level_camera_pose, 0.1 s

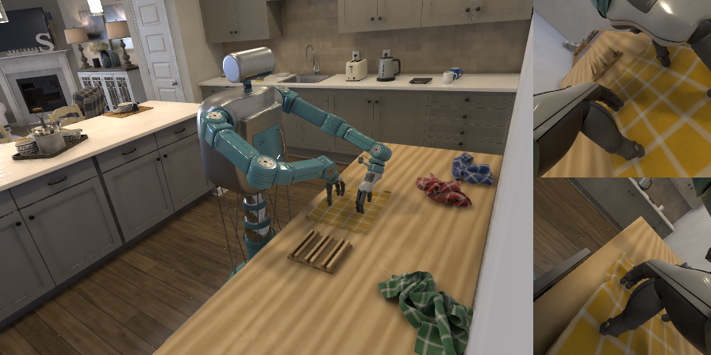R 217 738 1288, 0 100 0, 59 0 81, 80, tips 15 -1 125, 21 94 125, 4 94 125. L 325 736 1207, -2 100 1, 61 0 79, 80, tips 15 1 124, 21 -94 125, 5 -94 125. Base. Camera 1616, -5 43 90, 99 11 0
R554684572500600500559500581080t500500500i500500500m500500500 L581684552498600501561500579080t500500500i500500500m500500500 B500500500

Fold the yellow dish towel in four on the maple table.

R554685572 L581685552498600501561500579080i501500500
